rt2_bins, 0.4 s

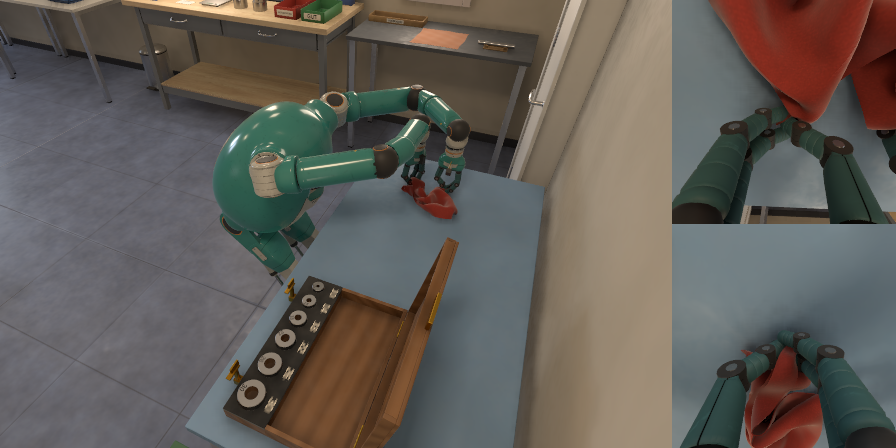R 428 192 18, 0 1 -100, 55 83 1, 0, tips 0 -6 147, 12 1 147, -12 6 148. L 557 202 17, 1 -1 -100, -100 2 -1, 0, tips 0 5 144, 12 -3 147, -12 2 144. Base. Camera 651 -1062 931, -29 68 -67, 92 39 0

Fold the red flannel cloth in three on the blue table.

0 128 128 128 128 128 128 255 128 145 115 128 116 119 128 113 119 128 128 128 128 128 128 255 128 128 128 128 128 128 128 128 128 128 128 128
